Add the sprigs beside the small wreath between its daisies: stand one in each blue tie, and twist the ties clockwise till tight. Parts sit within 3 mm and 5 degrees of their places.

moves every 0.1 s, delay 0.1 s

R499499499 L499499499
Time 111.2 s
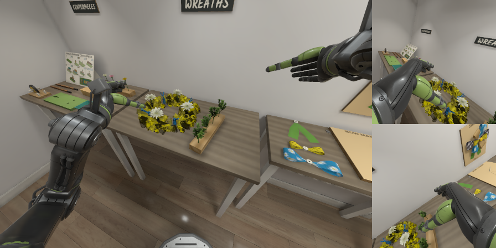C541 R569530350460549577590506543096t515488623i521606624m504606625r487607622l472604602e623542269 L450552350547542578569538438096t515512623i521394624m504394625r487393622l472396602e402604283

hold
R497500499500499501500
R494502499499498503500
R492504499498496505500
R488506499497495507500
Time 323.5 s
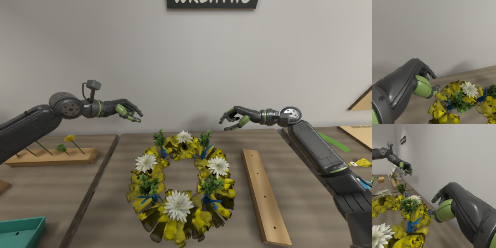C541 R538588352428569490448456573010t515529624i515564625m507544574r490540566l479539560e610592275 L448581356570571503504500400010t515471624i515435626m507456574r490460566l479461560e370563268

R508485504478528498500
R508488504479528499500
R508489504479528499500
R508491504481526499500
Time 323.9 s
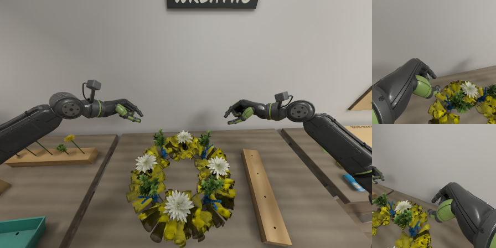C541 R542582355428570498484486598010t515529624i515564625m507544574r490540566l479539560e619579271 L448581356571571503504500400010t515471624i515435626m507456574r490460566l479461560e371563269

R505494503488516499500
hold
hold
hold
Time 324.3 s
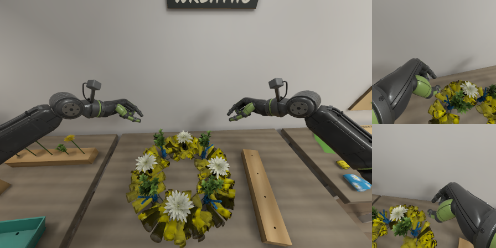C541 R544581356430571502503500600010t515529624i515564625m507544574r490540566l479539560e620574272 L448581356570571503504500400010t515471624i515435626m507456574r490460566l479461560e371563269

hold
hold
hold
hold
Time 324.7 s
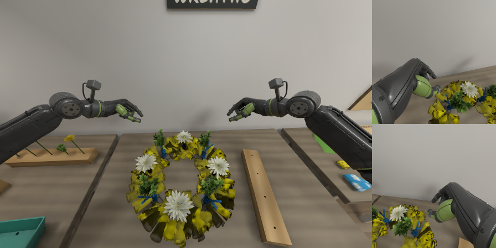C541 R544581356430571502503500600010t515529624i515564625m507544574r490540566l479539560e620575272 L448581356570571503504500400010t515471624i515435626m507456574r490460566l479461560e371563269

hold
hold
hold
hold
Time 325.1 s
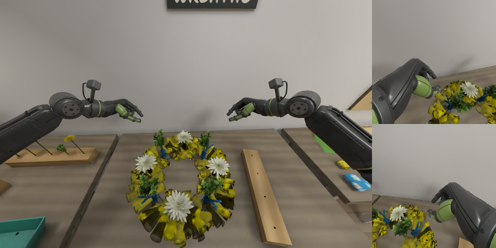C541 R544581356430571502503500600010t515529624i515564625m507544574r490540566l479539560e620575272 L448581356570571503504500400010t515471624i515435626m507456574r490460566l479461560e371563269

done
